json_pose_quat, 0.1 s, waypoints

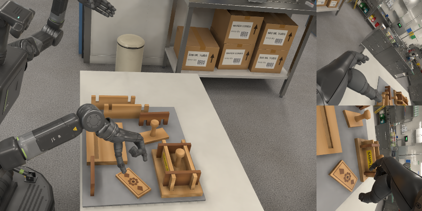R 650 -340 983, 41 -39 -83, 70 72 1, 48, tips 15 3 124, 15 90 125, 6 44 74, -10 41 66, -22 39 60. L 410 413 1175, 61 -77 -19, -72 -63 28, 96, tips 15 12 123, 21 -106 124, 4 -106 125, -13 -107 122, -28 -104 102. Base. Camera 653 -1154 1808, 4 81 -58, 99 5 14
{"right": {"position": [0.650, -0.340, 0.983], "rotation": [0.275, 0.361, 0.885, -0.107], "gripper": 0.048, "thumb": [0.015, 0.003, 0.124], "index": [0.015, 0.090, 0.125], "middle": [0.006, 0.044, 0.074], "ring": [-0.010, 0.041, 0.066], "little": [-0.022, 0.039, 0.060]}, "left": {"position": [0.410, 0.413, 1.175], "rotation": [0.358, 0.734, -0.233, 0.528], "gripper": 0.096, "thumb": [0.015, 0.012, 0.123], "index": [0.021, -0.106, 0.124], "middle": [0.004, -0.106, 0.125], "ring": [-0.013, -0.107, 0.122], "little": [-0.028, -0.104, 0.102]}, "base": [0.000, 0.000, 0.000]}

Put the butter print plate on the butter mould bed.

{"right": {"position": [0.649, -0.339, 0.927], "rotation": [0.274, 0.361, 0.885, -0.107], "little": [-0.021, 0.039, 0.060]}, "left": {"position": [0.410, 0.413, 1.176]}, "base": [-0.001, -0.001, 0.000]}
